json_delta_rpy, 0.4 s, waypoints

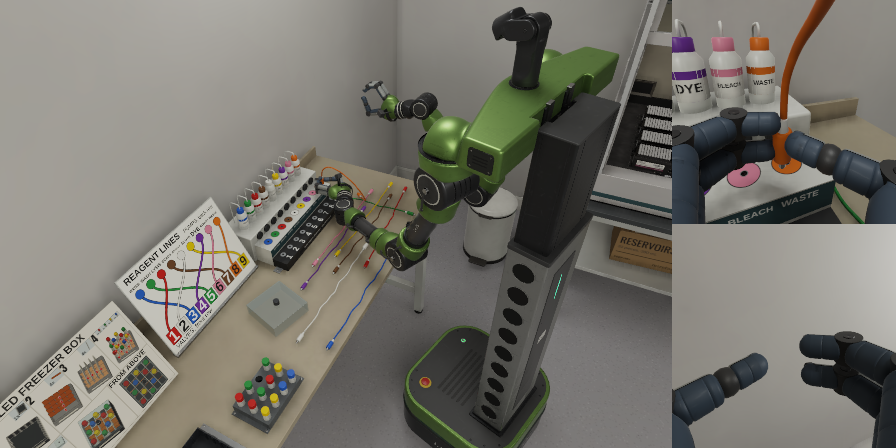R 680 -135 1257, 94 18 30, -27 -17 95, 22, tips 0 -20 129, 12 19 131, -12 19 131. L 766 34 933, 100 -10 0, -10 -99 -9, 3, tips 0 9 125, 12 -10 130, -12 -12 132. Base. Camera -455 1077 2121, 56 -50 -67, -71 -70 -7

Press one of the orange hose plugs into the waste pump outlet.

{"right": {"position": {"x": -0.5, "y": 0.2, "z": 0.3}, "grip": 0.18, "thumb": {"thumb_x": 0.0, "thumb_y": -0.3, "thumb_z": 0.6}, "index": {"index_x": 0.0, "index_y": 0.3, "index_z": 0.1}, "middle": {"middle_x": 0.0, "middle_y": 0.3, "middle_z": 0.1}}, "left": {"position": {"x": 22.3, "y": -6.8, "z": -14.5}, "rotation": {"roll": 0.1, "pitch": 0.4, "yaw": -0.1}, "grip": 0.00, "thumb": {"thumb_x": 0.0, "thumb_y": -16.0, "thumb_z": -11.0}, "index": {"index_x": 0.0, "index_y": 16.7, "index_z": -10.9}, "middle": {"middle_x": 0.0, "middle_y": 20.0, "middle_z": -13.3}}}
